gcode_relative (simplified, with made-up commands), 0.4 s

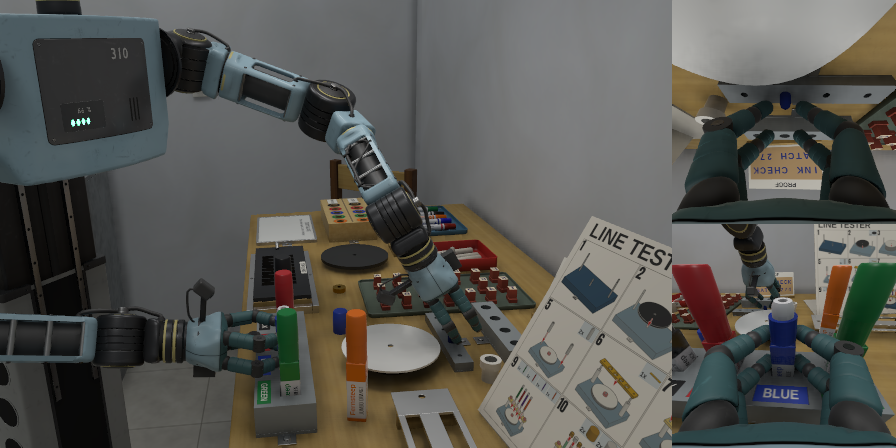R 418 5 82, 77 62 -12, 63 -78 0, 19, tips 19 -18 130, 19 17 131, -19 16 130, -19 -18 130. L 609 238 46, 42 29 -86, -57 82 0, 22, tips 19 20 131, 19 -19 131, -19 -19 131, -19 19 131. Base. Camera 865 -627 487, -47 84 -29, 88 48 -2

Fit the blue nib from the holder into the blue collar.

T1 G91 G1 X0.0 Y0.0 Z0.0 A0.0 B0.0 C0.0 S3.8
T2 G91 G1 X-0.2 Y-0.5 Z-1.4 A0.0 B0.0 C0.0 S16.7
T2 M100 (thumb) 0.0 -4.9 -0.1
T2 M100 (index) 0.0 5.7 0.0
T2 M100 (middle) 0.0 4.8 -0.1
T2 M100 (ring) 0.0 -5.1 0.0
